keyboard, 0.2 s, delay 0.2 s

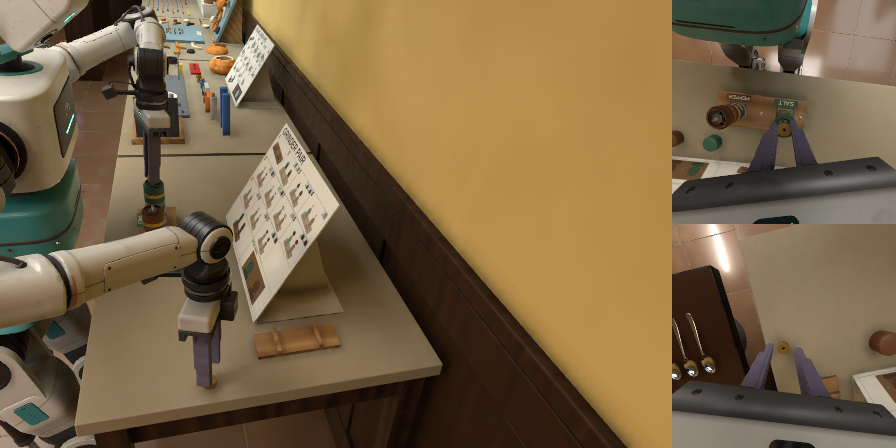R -142 650 586, 0 100 0, 6 0 100, 40. L -378 546 1065, -6 100 -4, -53 0 85, 24. Base. Camera 693, 6 51 86, 99 -11 0

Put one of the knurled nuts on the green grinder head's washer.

L> r1 i1 l2 z14
